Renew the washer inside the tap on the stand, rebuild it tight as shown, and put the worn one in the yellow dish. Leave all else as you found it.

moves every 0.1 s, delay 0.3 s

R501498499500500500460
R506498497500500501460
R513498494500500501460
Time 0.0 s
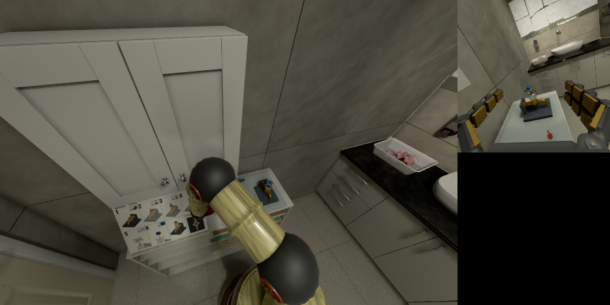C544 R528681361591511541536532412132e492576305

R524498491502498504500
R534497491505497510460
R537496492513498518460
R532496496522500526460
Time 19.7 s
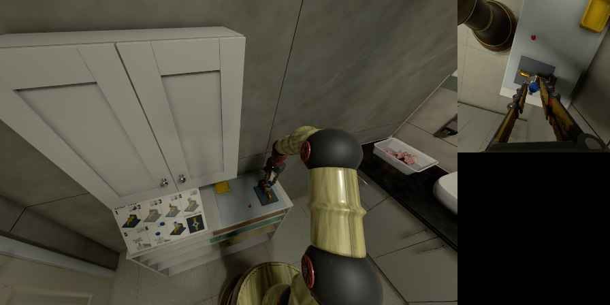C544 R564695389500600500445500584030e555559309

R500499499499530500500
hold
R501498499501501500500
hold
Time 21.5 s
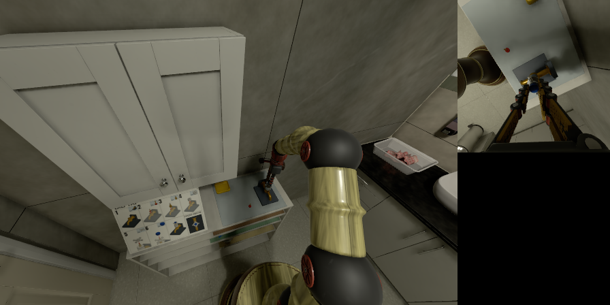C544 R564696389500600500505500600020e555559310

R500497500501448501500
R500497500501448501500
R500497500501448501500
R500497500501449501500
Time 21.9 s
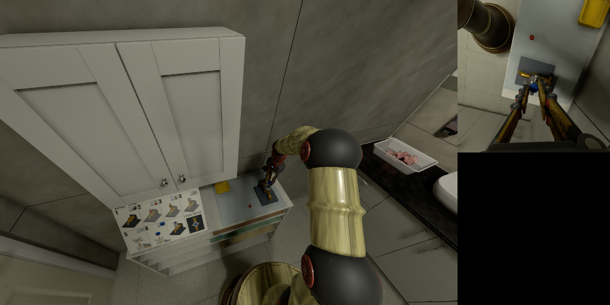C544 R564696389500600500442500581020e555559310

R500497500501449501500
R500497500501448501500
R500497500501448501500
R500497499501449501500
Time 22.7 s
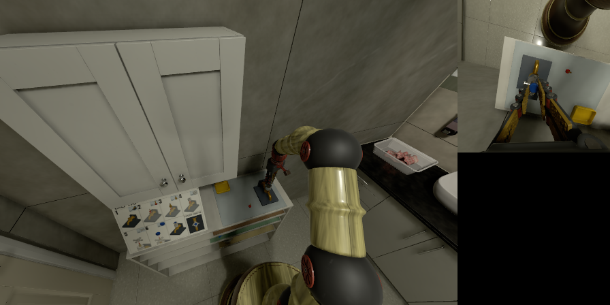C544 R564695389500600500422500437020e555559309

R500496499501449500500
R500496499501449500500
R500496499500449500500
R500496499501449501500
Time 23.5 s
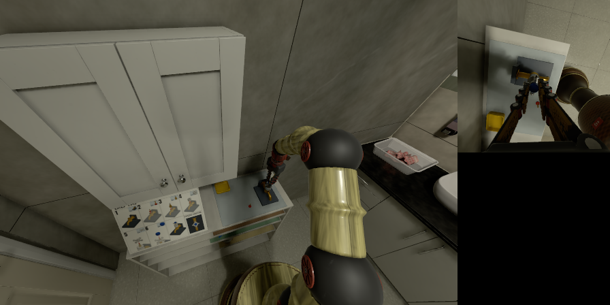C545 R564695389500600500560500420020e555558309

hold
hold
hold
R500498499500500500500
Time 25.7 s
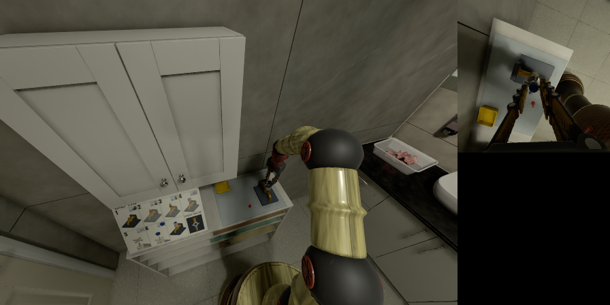C544 R564695389500600500557501418030e555558309

R500499499500552499500
R500498499500552500500
R500498499500551500500
R501498499500551500500
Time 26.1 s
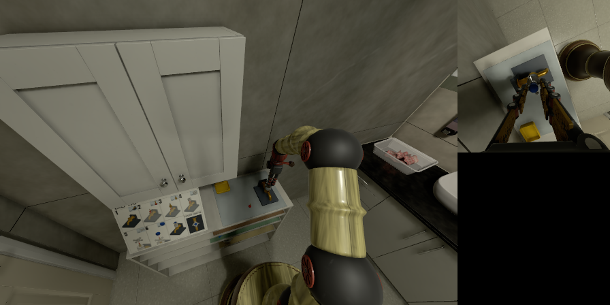C544 R564695389500600500485500401030e555558309

R500499499499551500500
R500498499499551500500
R500498499500551500500
R501498499500551500500
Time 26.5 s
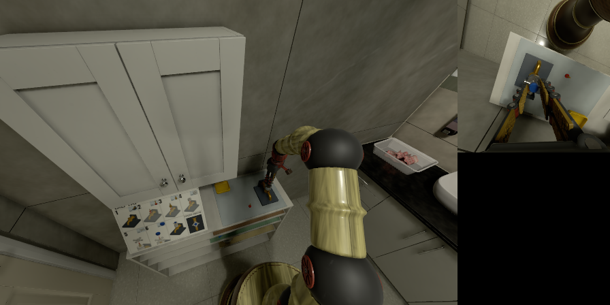C544 R564695389500600500426500432030e555558309

R501499498500552500500
R500499499500552500500
R500498499499551500500
R500498499499551500500
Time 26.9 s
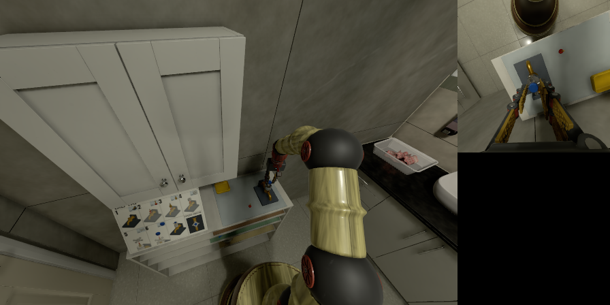C544 R564695389500600500401500512030e555558309

R501499499500551500500
R500499499500551500500
R500498499500551500500
R500498499500551500500
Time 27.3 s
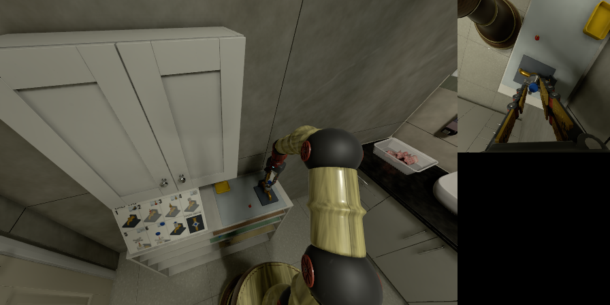C544 R564695389500600500437500578030e555558309

R501498499500548500470
R501498499500530500500
R500498499500511500500
hold
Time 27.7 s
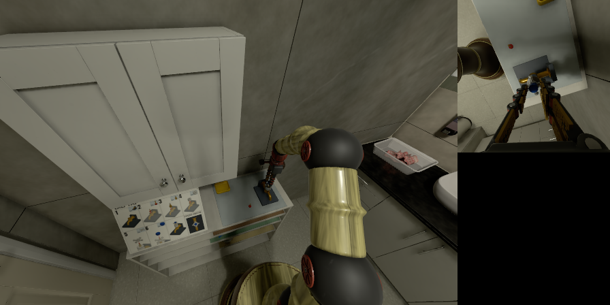C544 R564695389500600500508500600030e555558309

hold
hold
hold
hold
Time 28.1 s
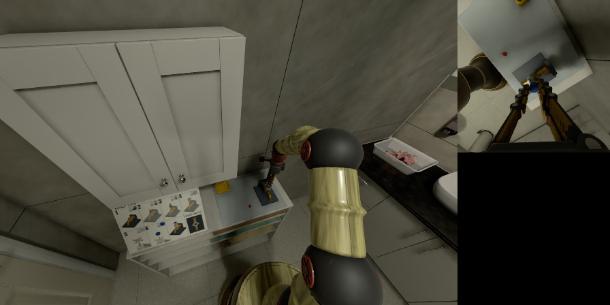C544 R564695389500600500526500597021e555558309

R501498499500478500500
R501498499500457500500
R501498499501449500500
R501498499501449500500
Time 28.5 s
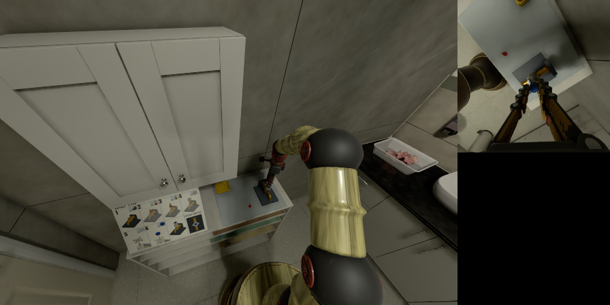C544 R564695389500600500522500597021e555558309

R501498499501449500500
R500498499501449501500
R500498500501449501500
R500497500501449501500
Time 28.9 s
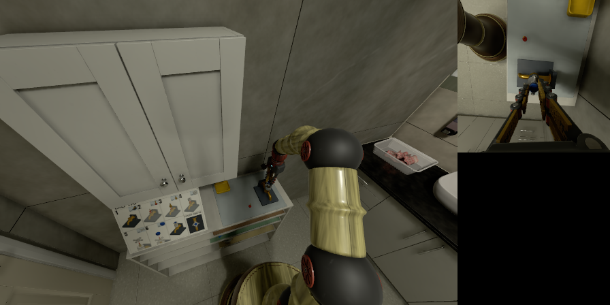C544 R564695389500600500450500586020e555558309

R500497499501449501500
R500497499501449501500
R500497499501448501500
R500497499501448501500
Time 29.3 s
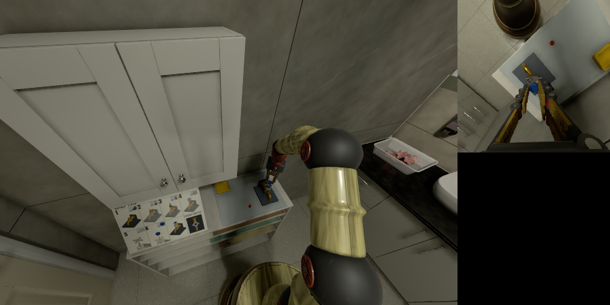C544 R564695389500600500404500527020e555558309

R500497499500449501500
R500497499500449501500
R500497499500449501500
R500497499500449501500
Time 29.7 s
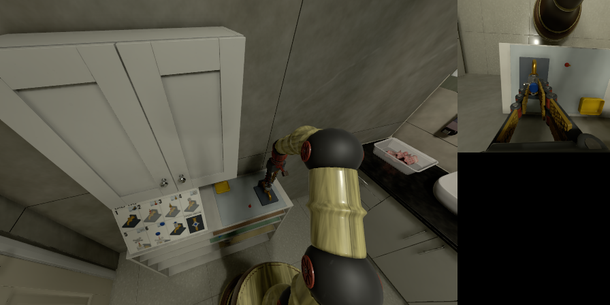C544 R564695389500600500412500452020e555558309

R500496499501448501500
R500496499501448501500
R500496499500449500500
R500496499500449500500
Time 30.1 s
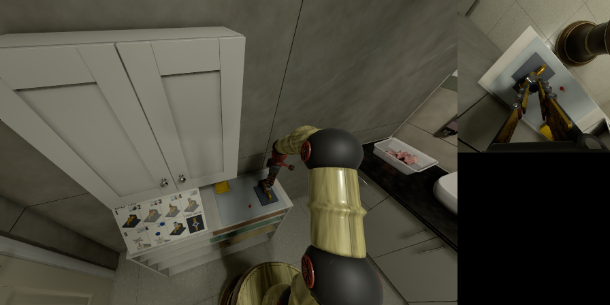C544 R564695389500600500469500405020e555558309

R500496499501449500500
R500496498501449500500
R500496498501448501500
R500499498500452501500
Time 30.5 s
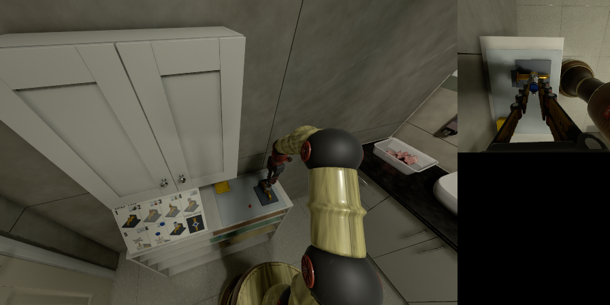C545 R564695389500600500544500410020e555558309

R501500500500470500500
R501500499500489500500
hold
R500498498
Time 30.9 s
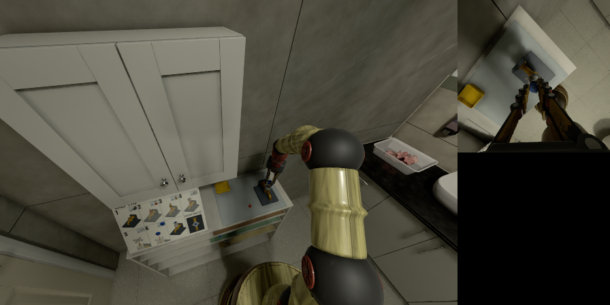C544 R564694389500600500592500461020e555558309

hold
hold
R500494499
R500490498500501500500
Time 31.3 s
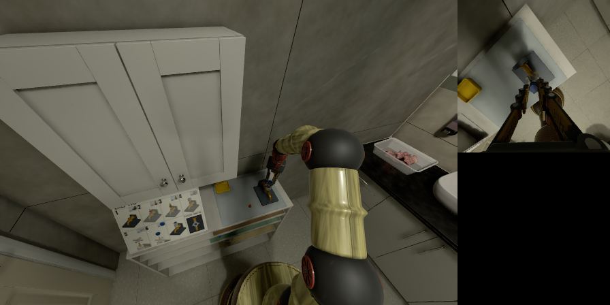C544 R564694389500600500594500465020e555558309

R495489490500506500500
R489494480500513500500
R483505470500520500500
R480517463499525500500
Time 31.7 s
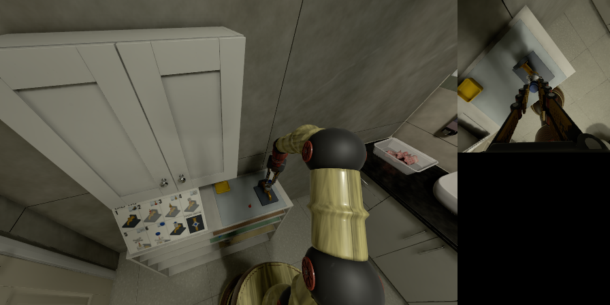C544 R564692389500600500593500463020e555557308

R479527461499527500500
R479533463499526500500
R481540467500523500500
R484544472500520500500
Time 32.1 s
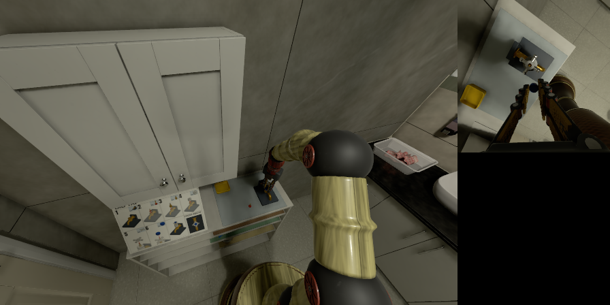C544 R557696376500600500577500436020e552554302

R490543479500515500500
R494539486500509501500
R498529492500504501500
R500519496
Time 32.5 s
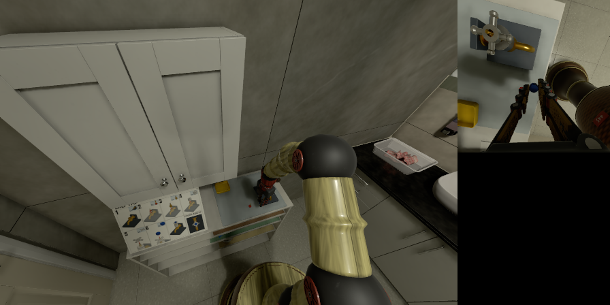C544 R549712364500600500554500416020e549558304

R501507499501501500500
hold
R500498499
hold
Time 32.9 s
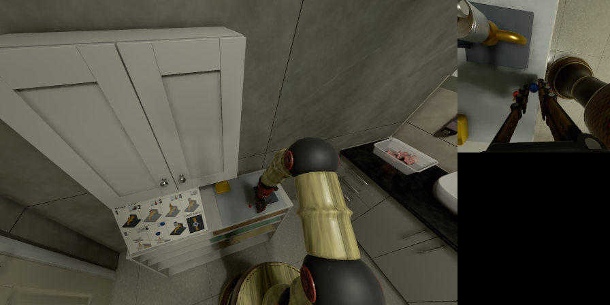C544 R547726361500600499547500412020e548565310

hold
hold
R502498500
hold
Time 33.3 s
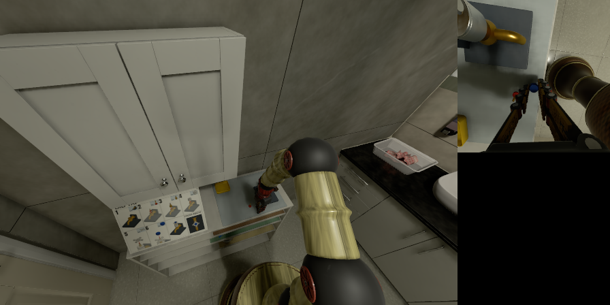C544 R547727361500600500546500411020e548566311

hold
hold
R501504499
R501509499
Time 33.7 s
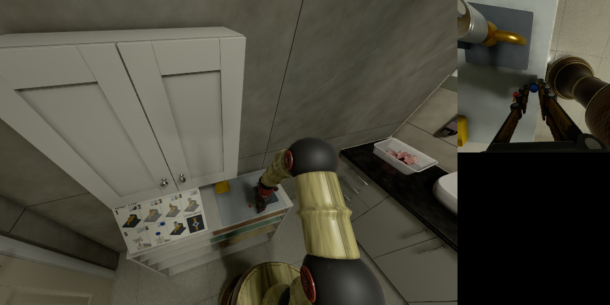C544 R547727361500600500546500411020e548566311

R501510499
R500508499
hold
hold
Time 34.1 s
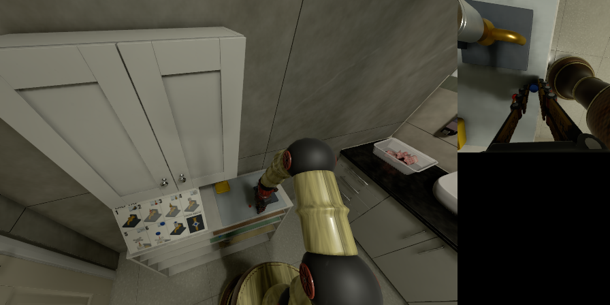C544 R548730361500600500546500411020e548567312

R501500499500500500510
R501500499500500500509
hold
hold
hold
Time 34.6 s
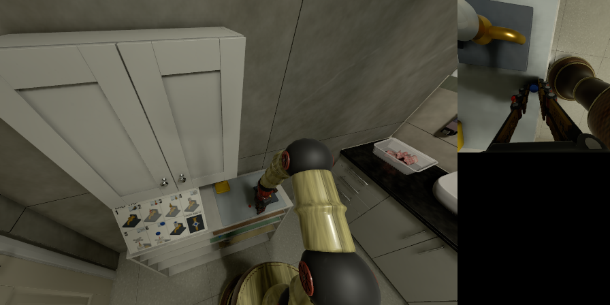C544 R548731361500600500546500411020e548569314

hold
hold
hold
hold
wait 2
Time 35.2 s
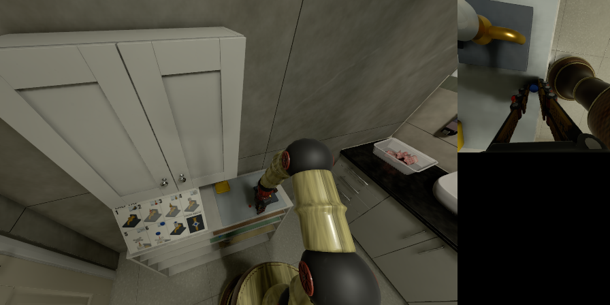C544 R548731361500600500546500411023e548569314

hold
hold
R500489499
R501479500500500500522
R503466503500503500500
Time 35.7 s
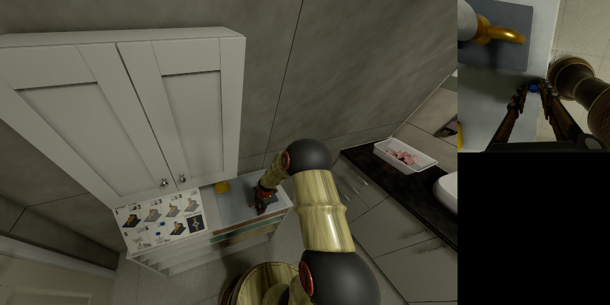C544 R548731361500600500546500411029e548569314

R505458506500508500500
R509451515500515500500
R513449521499521500500
R517450527499526500500
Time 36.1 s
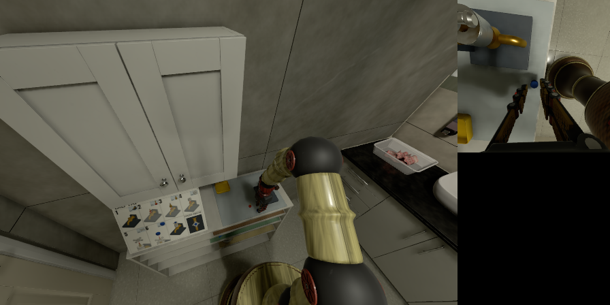C544 R548721362500600500543500410031e548564309

R519454530500530500500
R521459533500533500500
R521464534499534500500
R520477531499531500500
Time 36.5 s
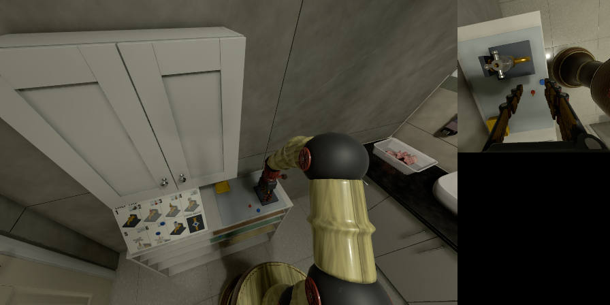C544 R554700372500600500512500401051e550554301

R516491526500526500500
R511504516500517500500
R505511507501508499500
R502508501501503499500
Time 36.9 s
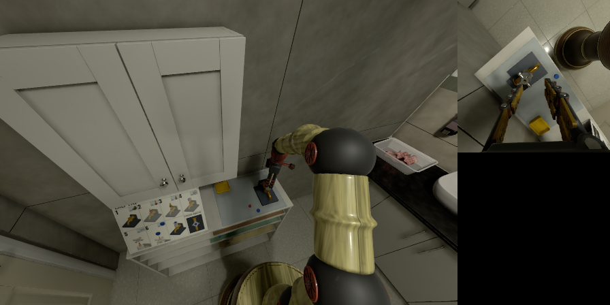C544 R562688385500600500465500406051e553553303

hold
hold
hold
hold
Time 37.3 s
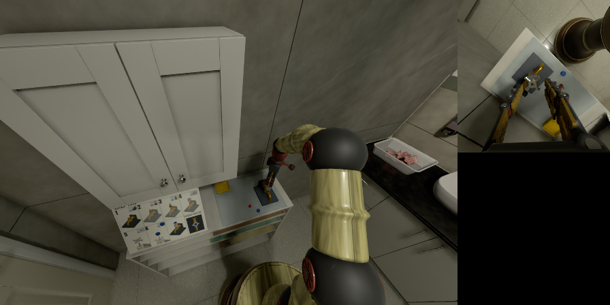C544 R564691388500600500454500411051e555556307

hold
R500506499
R500512499500500501500
R500516499
R501514499500501500500
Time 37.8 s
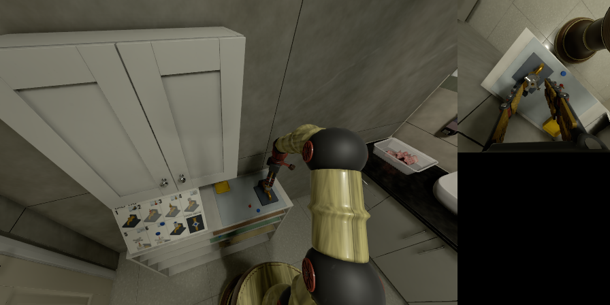C544 R564691389500600500454500411051e555556307

R500511498
R500507499500500500475
R500503499
hold
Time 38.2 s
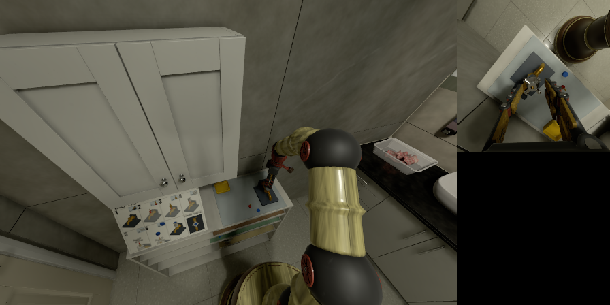C544 R564698388500600500454500411051e555559310

hold
hold
hold
hold
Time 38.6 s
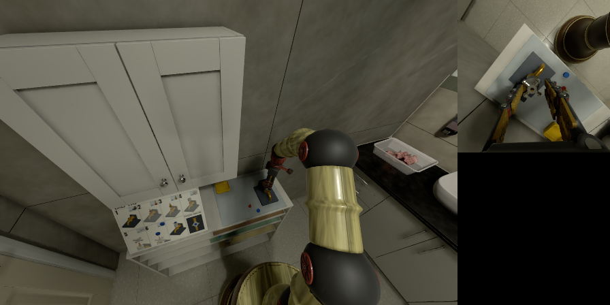C544 R564700388500600500454499411051e555560311

hold
hold
R501493499
R501487499
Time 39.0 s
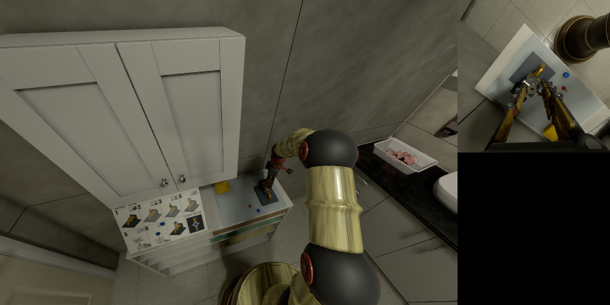C544 R564700388500600500454500411036e555560311

R500481499
R499479499500501500500
R494480498500505500500
R486485496500511500500
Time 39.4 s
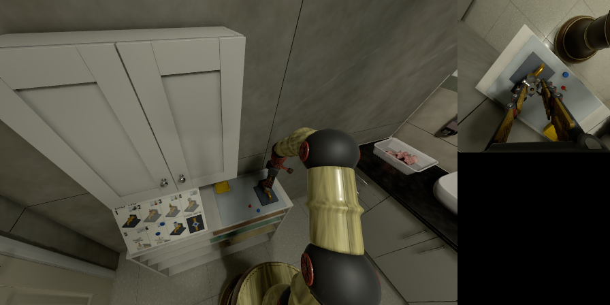C544 R564698388500600500454499411035e555559310

R475500494500520500500
R467516492499527500500
R463531491499530500500
R463538493500530500500
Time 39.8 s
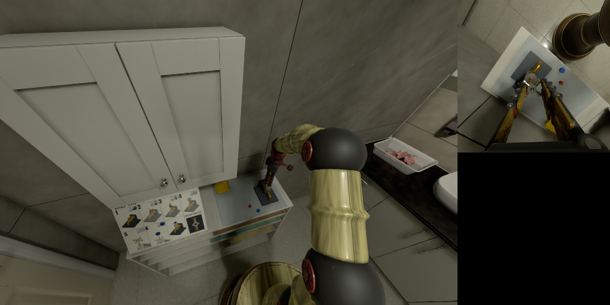C544 R562691388500600500449500414035e553556306

R465544493501528500500
R470547492501525501500
R477545493501519501500
R485541495500514501500
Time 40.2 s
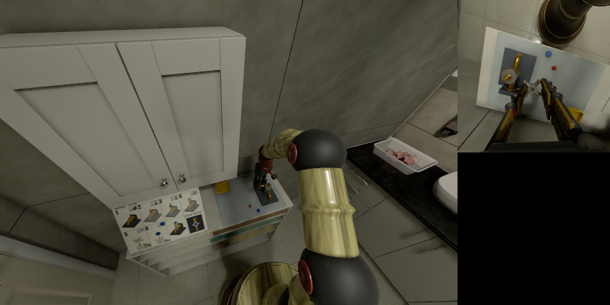C544 R546702385501600499416500445035e547560311

R492532497500508501500
R497521498
R500508499501501500500
R501501499
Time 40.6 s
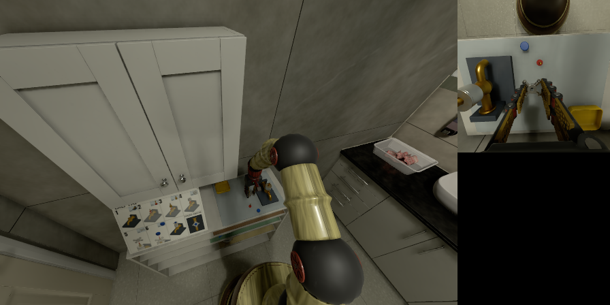C544 R535722383500600499404500472035e541570319

hold
hold
R501503499
R501507499
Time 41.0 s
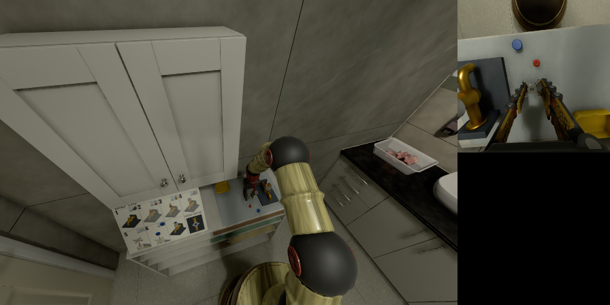C544 R534729382500600499403500475035e540574322

R501509499
R501507499
hold
hold
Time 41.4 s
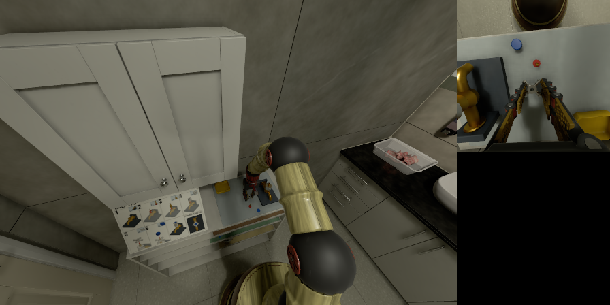C544 R534731383500600499403500475035e540575323

R501500499500500500515
hold
hold
hold
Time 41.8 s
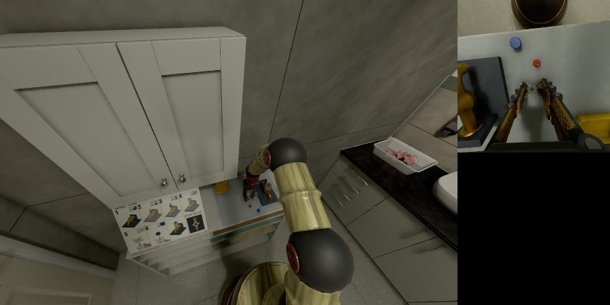C544 R534732383500600500403500475035e540577324

hold
hold
hold
hold
hold
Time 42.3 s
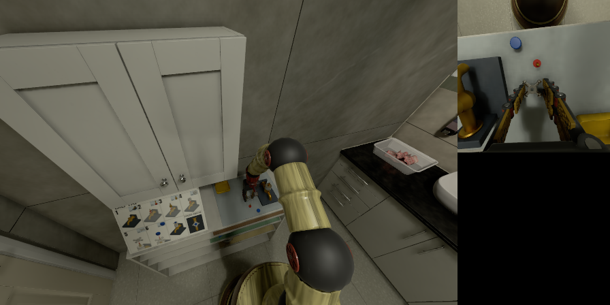C544 R534733383500600500403500475047e540577324

R501499498
hold
hold
R501490498
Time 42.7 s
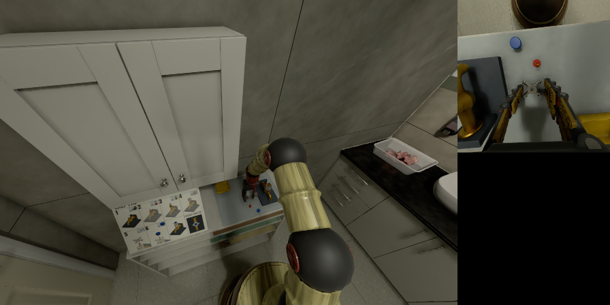C544 R534733383500600500403500475050e540577324

R502480498500502501505
R504468500502509501500
R508463500504518502500
R511461502506529503500
